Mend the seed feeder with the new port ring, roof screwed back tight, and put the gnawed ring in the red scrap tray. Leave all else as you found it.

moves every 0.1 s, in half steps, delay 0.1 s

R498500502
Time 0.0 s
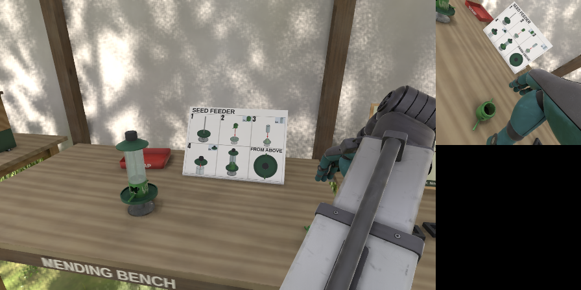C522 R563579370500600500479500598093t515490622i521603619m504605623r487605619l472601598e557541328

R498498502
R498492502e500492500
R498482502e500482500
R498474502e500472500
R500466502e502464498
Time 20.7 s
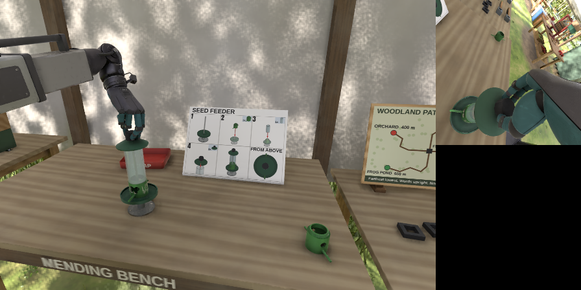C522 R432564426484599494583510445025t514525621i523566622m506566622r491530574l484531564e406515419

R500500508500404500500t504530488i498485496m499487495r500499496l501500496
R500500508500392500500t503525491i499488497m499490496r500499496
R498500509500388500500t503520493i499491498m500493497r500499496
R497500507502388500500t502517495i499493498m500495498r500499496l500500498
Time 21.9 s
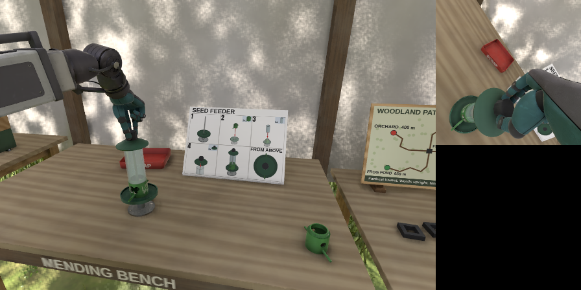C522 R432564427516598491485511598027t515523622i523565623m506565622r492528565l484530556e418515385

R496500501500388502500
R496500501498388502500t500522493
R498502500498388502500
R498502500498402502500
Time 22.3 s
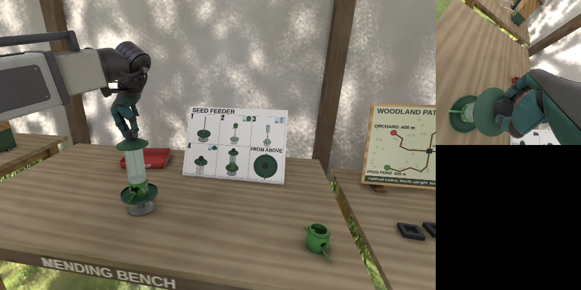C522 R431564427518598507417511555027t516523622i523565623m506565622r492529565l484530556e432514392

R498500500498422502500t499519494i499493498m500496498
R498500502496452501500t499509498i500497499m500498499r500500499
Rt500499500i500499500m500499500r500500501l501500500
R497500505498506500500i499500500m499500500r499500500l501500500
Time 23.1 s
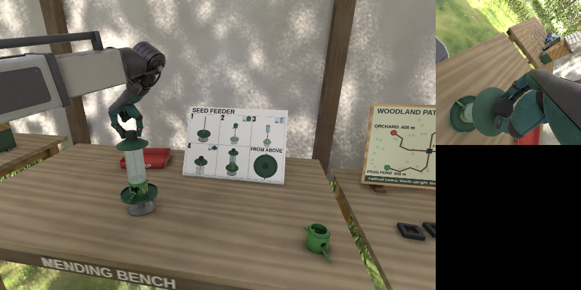C522 R431564427513598512402511518031t516521622i523567623m506566622r492529565l483530556e437514401

R499500506500606500500t500494499i500509500m500509500r499501505l500500505
R499500506500614500500t499496500m500508501r499501505l500501510
R499500506502616500500t499500500l500501507
R501500504502616500500t499502500r500501503
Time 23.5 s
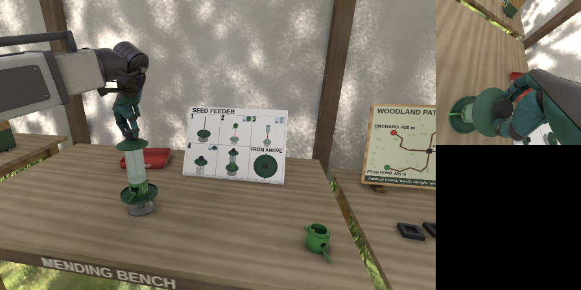C522 R431564428517598499439511579044t516516622i523576623m506575622r492529569l483530561e427515389

R503500503502616500500r500501503l500501502
R503500505502616498500r500501503l500501502
R503500505502616498500t500501500r500501503l500501502
R503500503500616498500r500501503l500501502
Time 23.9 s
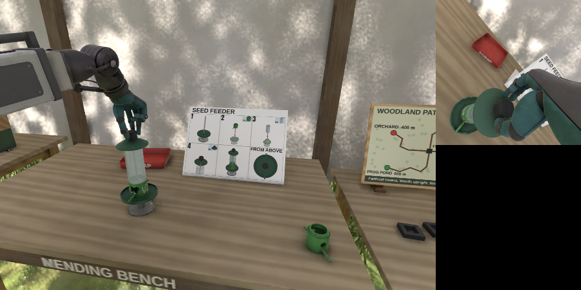C522 R432564428509599486531511594044t515517622i523577623m506576623r492531574l482532565e409515387

R504500501500616498500r500500503l500501505
R504500499499616496500
R504500499498616498500m500499500
R503500497498618498500t500504500i500496500m500496500
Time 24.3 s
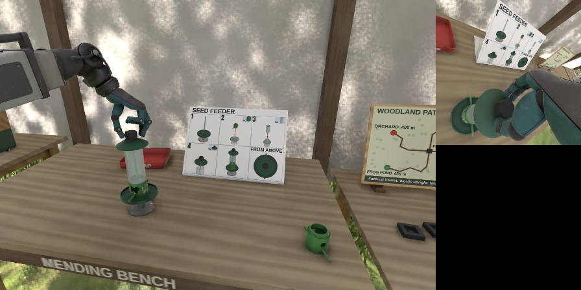C522 R433564427495599484592511538044t515518622i523577623m506576623r492531578l482533570e402515401

R503500497498616498500t500507500i500493500m500495500
R502500498498602498500t500510500i500490500m500495500
R500500498496582499500t500500501i500495500m500495500
R500500498496548501500t501498500i500496500m500495500
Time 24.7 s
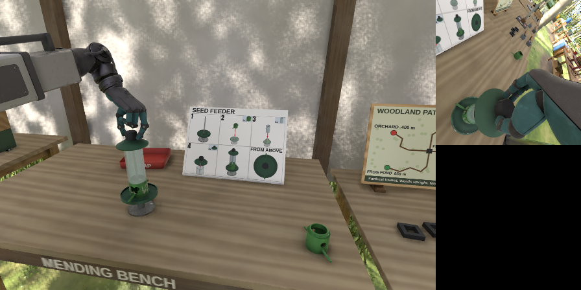C522 R433564426485599493592511461032t514523622i523569623m506571623r492531578l482533570e405514416

R502500500498520500500t502507498m500497499
Rt503525492i499488497m499490496r500499497l501499498
R498500502498500500500t504538484i498481495m499483493r500499496l501499496
Rt505540481i498480493m499482492r500499496l502499496
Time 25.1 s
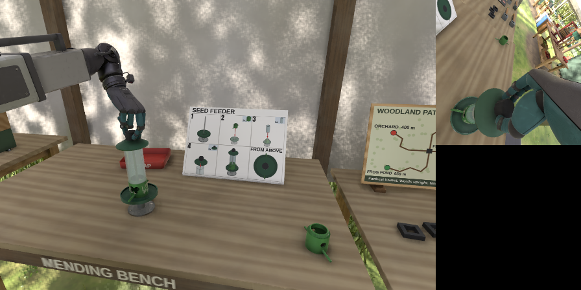C522 R433564426484599494585510448028t515523622i523566623m506567622r492531578l482532570e406514418

R500500502498482500500t504538483i497481494m500483493r500499496l502499496
R500500502500458500500t504536484m500484493r500499496l501500496
R501500504500430500500t503533486i497484495m500486494r500499496l501499496
R499500506500406500500t502528489i498487497m499489496r500499496l501499496
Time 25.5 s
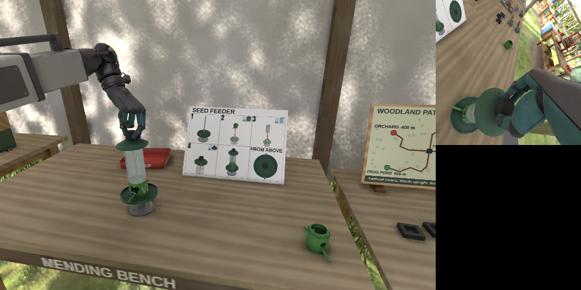C522 R433564426485598491591510461025t515525622i523565623m506566622r492529573l483531564e404514415

R497500507500394500500t502524492i499489498m500492497r500499496l501500496
R497500507500390500500t502520494i499491498m500493498r500499496l500500497
R497500507502390500500t501517495i499492498m501495498r500499496l500500498
R497500505502390500500t501514496i499494499m500496499r500500496l500500498
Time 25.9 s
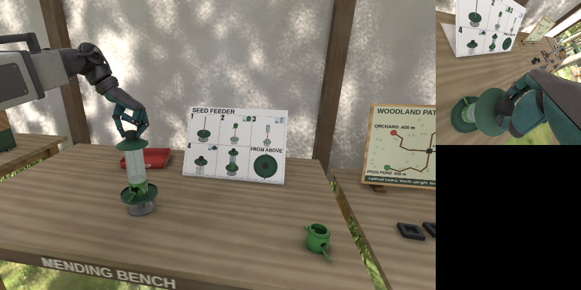C522 R432564427494598483594511533026t515524622i524565623m506566622r492528569l484531559e401515401

R497500505502390500500t500513496i499496499m500497499
R497500505502390500500t500515496i499494499m500496499
R497500503502390500500t500518495i499493498m500495498r500501497
R497500503502390500500t500522494i499491498m500494498
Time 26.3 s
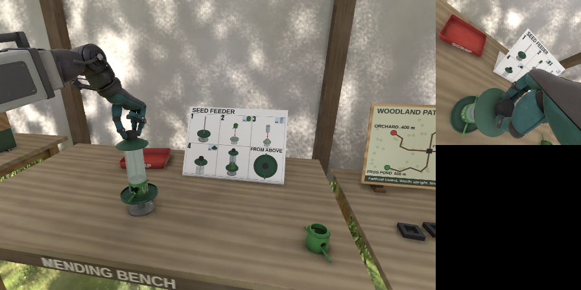C522 R432564427509598484541511591027t516523622i523565623m506566622r492528566l483531557e408515387

R497500503500392502500t500523493
R497500503500392502500t501524492m500493497
R498500502500390502500
R498500500500390502500t500523493m500494498
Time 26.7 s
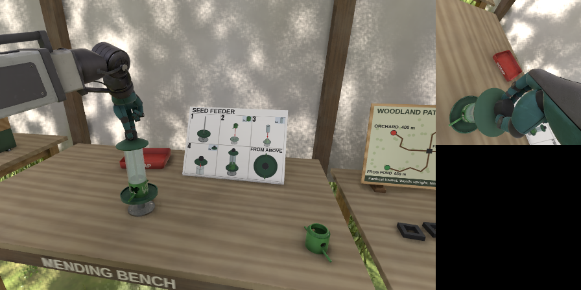C522 R431564427518598497453511588026t516523622i524565623m506565622r492529564l483531556e426515387

R498500500500390502500
R498500500498392502500t498522493m500495498
R498500502498404500500
R498500502498424500500t498518494i499492498m500495498
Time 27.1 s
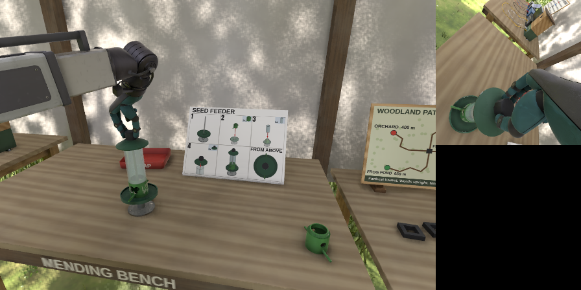C522 R431564426514598511405511528026t517524622i524565623m506565622r492529564l483531556e436514399

R499500504498454502500t499508498i499496499m500498499r500500499
Rt500499500i499500500m500500501r500500501
R497500505500506500500i499500500m500501500r499500500
R497500505500522500500t499499500i500501500r500500499
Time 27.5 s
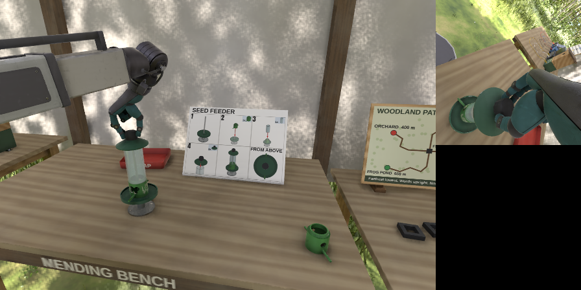C522 R431564426510598514401510501028t518523622i524567623m506566622r492529565l483531556e438514404

R497500505500544500500t499500500m500501500r500500499
R497500507500566500500t499499500i500502500m500502500
R499500506500588500500t499496499i500506500m500507500r500500502l500500502
R499500506500604500500t499494499i500509500m500509500r500500505l500500506
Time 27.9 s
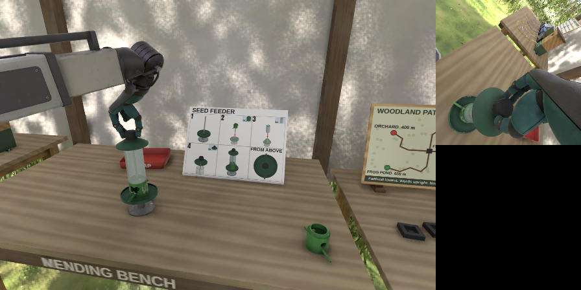C522 R431564427514598510406510531032t516520623i524568623m506567622r492529565l483531556e436514398

R499500504500612500500t499496500r499502509l499501510
R499500506502616500500t499499500l499501507
R501500506502616498500t499502500m500502500r499502506
R503500503502616498500l500501502
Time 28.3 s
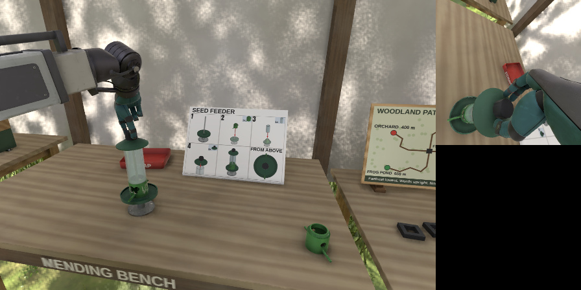C522 R432564428516599494468511594045t515516622i524577623m506576622r492530574l482531565e420515386

R503500503502616498500r500501503l500501505
R503500503502614498500t500501500l500501505
R505500503502614498500r500500502
R505500503500616498500
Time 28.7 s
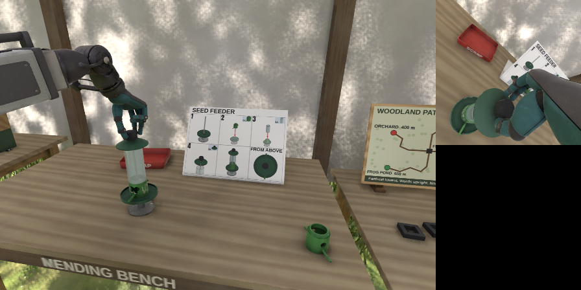C522 R432564427507599485541511591044t515518622i524577623m506577622r492531577l482532569e409515387

R504500501500618498500
R504500499500618498500i500499500
R503500497498616498500t500504500i500495500m500497500
R502500498496616499500t500507500i500492500m500493500
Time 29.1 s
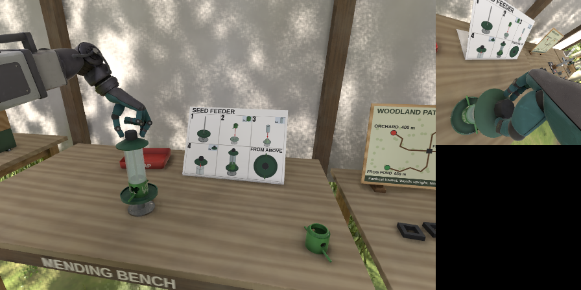C522 R433564427493599485596511528044t515518622i524577623m506577622r491531579l482532570e402515400

R502500498496602499500t500510500i500494500m500490500
R502500498498580498500t500504500i500494500m500496500
R500500498498548500500t501498500m500496501
R500500500498520500500t502507498i500497499m500499499r500500499
